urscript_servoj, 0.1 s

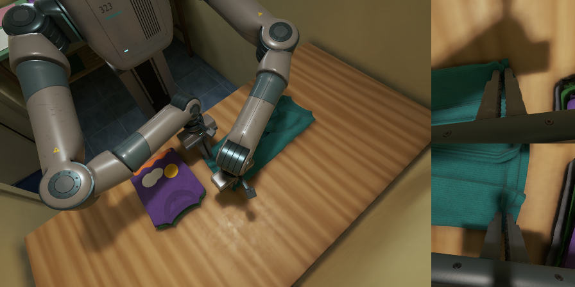R joints 73 24 -100 123 -123 87 104, 469 -51 818, 18 0 -98, -3 -100 0, 6. L joints 77 4 -97 72 -95 81 66, 612 -59 817, -10 1 -100, -4 -100 -1, 7. Torso joints 729. Base. Camera 804 -192 1540, -43 23 -87, 64 76 -11
servoj([1.2676, 0.4152, -1.7468, 2.1385, -2.1468, 1.5182, 1.8131]) # right
rq_move(242) # right
servoj([1.3523, 0.0692, -1.6914, 1.2519, -1.6509, 1.4186, 1.1577]) # left
rq_move(241) # left
set_torso([0.729])
set_base([0.000, 0.000, 0.0000])

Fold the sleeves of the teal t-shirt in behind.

servoj([1.2710, 0.4204, -1.7411, 2.1450, -2.1396, 1.5162, 1.8116]) # right
rq_move(247) # right
servoj([1.3583, 0.0710, -1.6897, 1.2559, -1.6454, 1.4275, 1.1607]) # left
rq_move(240) # left
set_base([0.000, 0.000, -0.0002])
